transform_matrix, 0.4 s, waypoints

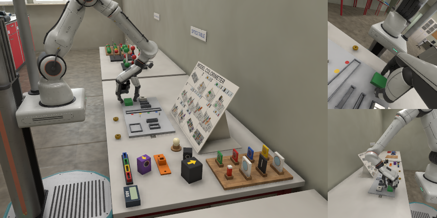R 412 91 39, 2 -1 -100, -100 0 -2, 31, tips 21 30 176, 21 103 178, 9 62 103, -14 56 90, -30 55 82. Base. Camera 280 -1331 592, 21 89 -40, 97 -23 -1
matrix: 0.003 -1.000 0.017 0.412 -1.000 -0.003 -0.011 0.091 0.011 -0.017 -1.000 0.039; gripper: 0.031; thumb: 0.021 0.030 0.176; index: 0.021 0.103 0.178; middle: 0.009 0.062 0.103; ring: -0.014 0.056 0.090; little: -0.030 0.055 0.082
base: 0.000 0.000 0.000

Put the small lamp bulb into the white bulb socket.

matrix: 0.003 -1.000 0.018 0.412 -1.000 -0.003 -0.011 0.092 0.011 -0.018 -1.000 0.084; thumb: 0.021 0.029 0.176; middle: 0.009 0.061 0.105; ring: -0.014 0.057 0.093; little: -0.030 0.055 0.085
